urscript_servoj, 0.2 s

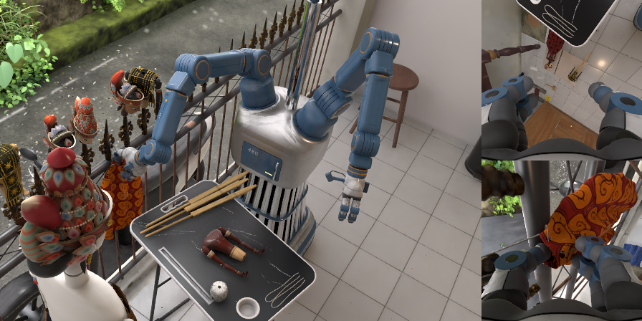R joints 5 64 -1 72 -76 67 -47, 591 -352 825, 3 -71 -70, 2 70 -71, 29, tips 0 -26 116, 15 27 117, -15 25 117. L joints -17 10 -50 120 -9 19 -6, 417 420 977, 40 14 -91, -85 -32 -42, 71, tips 0 48 116, 15 -46 118, -15 -46 118. Torso joints 135. Camera 1500 564 2086, -65 -32 -68, -53 84 11
servoj([0.0850, 1.1099, -0.0141, 1.2519, -1.3318, 1.1770, -0.8184]) # right
rq_move(190) # right
set_thumb([0.000, -0.026, 0.116]) # right
set_index([0.015, 0.027, 0.117]) # right
set_middle([-0.015, 0.025, 0.117]) # right
servoj([-0.2978, 0.1734, -0.8748, 2.0917, -0.1601, 0.3290, -0.1066]) # left
rq_move(96) # left
set_thumb([0.000, 0.048, 0.116]) # left
set_index([0.015, -0.046, 0.118]) # left
set_middle([-0.015, -0.046, 0.118]) # left
set_torso([0.135])

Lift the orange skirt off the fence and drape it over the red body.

servoj([0.0850, 1.1088, -0.0133, 1.2525, -1.3315, 1.1763, -0.8186]) # right
rq_move(209) # right
set_thumb([0.000, -0.021, 0.116]) # right
set_index([0.015, 0.022, 0.117]) # right
set_middle([-0.015, 0.020, 0.117]) # right
rq_move(95) # left
set_index([0.015, -0.047, 0.118]) # left
